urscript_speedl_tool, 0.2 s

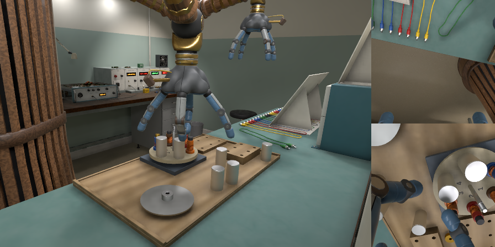R 3 201 654, 0 100 -1, 18 1 98, 45, tips 0 -33 179, 126 0 172, 0 31 179, -125 0 173. L 303 -8 1148, 0 100 0, 31 0 -95, 195, tips 0 110 179, 110 0 179, 0 -110 179, -110 0 179. Camera 330, 1 26 96, 100 -3 0

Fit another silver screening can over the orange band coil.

speedl(in_tool([-0.160, -0.131, 0.019, 0.00, -0.01, -0.48]), a=5) # right
rq_move(186) # right
set_thumb([0.000, 0.000, 0.000]) # right
set_index([0.034, 0.000, -0.026]) # right
set_middle([0.000, 0.000, 0.000]) # right
set_ring([-0.051, 0.000, -0.038]) # right
speedl(in_tool([0.000, 0.000, 0.000, 0.00, 0.00, 0.00]), a=5) # left
rq_move(0) # left
set_thumb([0.000, 0.000, 0.000]) # left
set_index([0.000, 0.000, 0.000]) # left
set_middle([0.000, 0.000, 0.000]) # left
set_ring([0.000, 0.000, 0.000]) # left
